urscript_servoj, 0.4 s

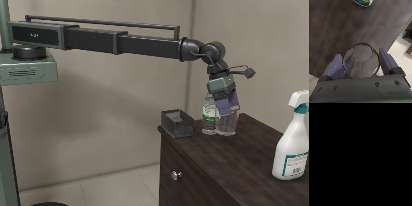R joints 51 226 226 0 -67 1, 624 -721 175, 24 -30 -92, -79 -61 0, 79. Torso joints 824. Base. Camera 28 -1470 504, 38 86 -33, 92 -39 3
servoj([0.8971, 0.226, 0.226, -0.0057, -1.1767, 0.0177])
rq_move(40)
set_torso([0.824])
set_base([0.000, 0.000, 0.0000])

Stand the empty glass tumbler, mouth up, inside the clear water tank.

servoj([0.9073, 0.206, 0.206, 0.0053, -1.1772, -0.0122])
rq_move(67)
